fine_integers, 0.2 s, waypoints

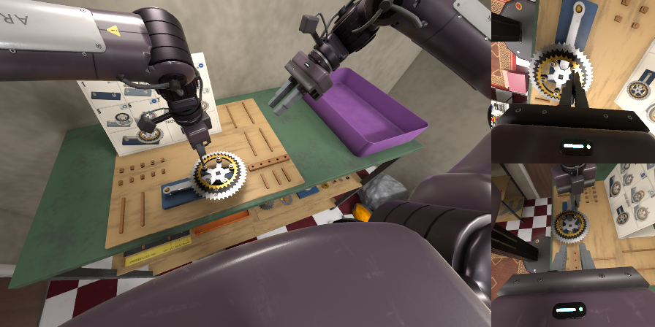R 434 -218 1123, 0 71 -71, 100 0 0, 24. L 449 -2 1015, -1 0 -100, 98 20 -1, 5. Base. Camera 123 -26 1387, 53 -19 -83, -33 -94 0
43444,-21817,112258,-17571,-17595,-7282,2364,44881,-213,101540,-19825,-24326,85,546,0,0,0

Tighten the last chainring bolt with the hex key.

43479,-21807,112282,-17576,-17609,-7286,2364,44533,-161,101477,-25018,-18901,73,13,2,-2,2
